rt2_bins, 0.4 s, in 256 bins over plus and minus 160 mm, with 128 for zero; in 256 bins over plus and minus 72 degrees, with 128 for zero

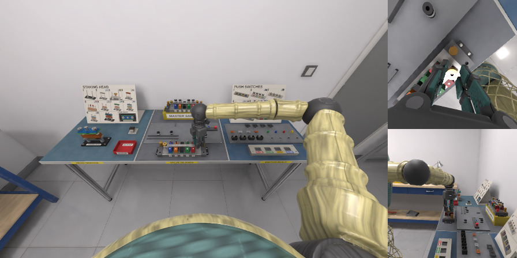R 652 -132 80, 1 0 -100, -95 -32 -1, 28. Head -10 42. Camera 133 -15 674, 73 -13 -67, -17 -99 0

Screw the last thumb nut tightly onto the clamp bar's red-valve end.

0 128 129 129 127 128 207 192 128 128
